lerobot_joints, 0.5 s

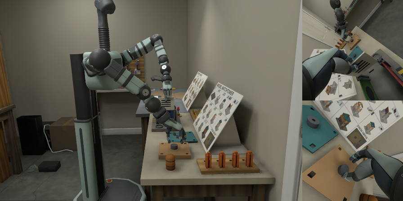R joints 114 61 28 97 14 8 -66, 521 -373 857, 0 1 -100, 99 14 0, 44, tips 13 11 105, 20 67 106, 5 67 105, -8 33 56. L joints 123 20 44 114 10 -4 -70, 430 -20 972, 1 -4 -100, -27 96 -4, 0, tips 13 -33 105, 14 -47 106, 5 -37 59, -8 -34 53. Torso joints 765. Base. Camera 627 -1350 1267, -21 95 -22, 98 21 -4
{"right_j1.pos": 114.3, "right_j2.pos": 60.8, "right_j3.pos": 27.5, "right_j4.pos": 97.0, "right_j5.pos": 14.2, "right_j6.pos": 8.0, "right_j7.pos": -66.2, "right_grip.pos": 54, "right_thumb_x.pos": 12.8, "right_thumb_y.pos": 11.1, "right_thumb_z.pos": 104.8, "right_index_x.pos": 19.5, "right_index_y.pos": 67.0, "right_index_z.pos": 105.6, "right_middle_x.pos": 5.1, "right_middle_y.pos": 67.4, "right_middle_z.pos": 105.3, "right_ring_x.pos": -8.3, "right_ring_y.pos": 33.4, "right_ring_z.pos": 55.9, "left_j1.pos": 122.7, "left_j2.pos": 19.6, "left_j3.pos": 44.3, "left_j4.pos": 114.3, "left_j5.pos": 9.6, "left_j6.pos": -3.7, "left_j7.pos": -69.7, "left_grip.pos": 0, "left_thumb_x.pos": 12.5, "left_thumb_y.pos": -33.2, "left_thumb_z.pos": 105.1, "left_index_x.pos": 13.9, "left_index_y.pos": -46.5, "left_index_z.pos": 105.8, "left_middle_x.pos": 5.3, "left_middle_y.pos": -36.8, "left_middle_z.pos": 59.2, "left_ring_x.pos": -8.3, "left_ring_y.pos": -33.8, "left_ring_z.pos": 53.1, "t1.pos": 765.2, "forward.pos": 0.0, "left.pos": 0.0, "turn_left.pos": 0.0}

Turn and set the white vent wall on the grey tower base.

{"right_j1.pos": 114.3, "right_j2.pos": 60.8, "right_j3.pos": 27.5, "right_j4.pos": 97.0, "right_j5.pos": 14.2, "right_j6.pos": 8.0, "right_j7.pos": -66.2, "right_grip.pos": 55, "right_thumb_x.pos": 12.7, "right_thumb_y.pos": 11.1, "right_thumb_z.pos": 104.7, "right_index_x.pos": 19.5, "right_index_y.pos": 66.7, "right_index_z.pos": 105.6, "right_middle_x.pos": 5.1, "right_middle_y.pos": 68.0, "right_middle_z.pos": 105.3, "right_ring_x.pos": -8.3, "right_ring_y.pos": 33.4, "right_ring_z.pos": 56.2, "left_j1.pos": 120.9, "left_j2.pos": 19.1, "left_j3.pos": 43.6, "left_j4.pos": 113.9, "left_j5.pos": 8.8, "left_j6.pos": -2.4, "left_j7.pos": -70.8, "left_grip.pos": 1, "left_thumb_x.pos": 13.4, "left_thumb_y.pos": -36.9, "left_thumb_z.pos": 104.1, "left_index_x.pos": 14.4, "left_index_y.pos": -43.2, "left_index_z.pos": 104.9, "left_middle_x.pos": 5.2, "left_middle_y.pos": -36.8, "left_middle_z.pos": 59.1, "left_ring_x.pos": -8.4, "left_ring_y.pos": -33.8, "left_ring_z.pos": 53.0, "t1.pos": 765.2, "forward.pos": 0.0, "left.pos": -0.1, "turn_left.pos": 0.0}
